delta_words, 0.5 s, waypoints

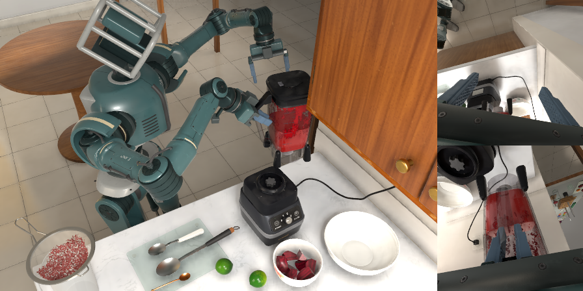R 121 797 1003, 73 65 20, -26 0 96, 16. L 166 825 1285, 20 95 -25, 98 -20 4, 106. Base. Camera 1165, -2 67 74, 100 3 0

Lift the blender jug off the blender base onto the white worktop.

R right 84 down 47 away 99 tipaway 1 cw 7 tipright 3 close 16 L left 1 tipaway 0 B500500500
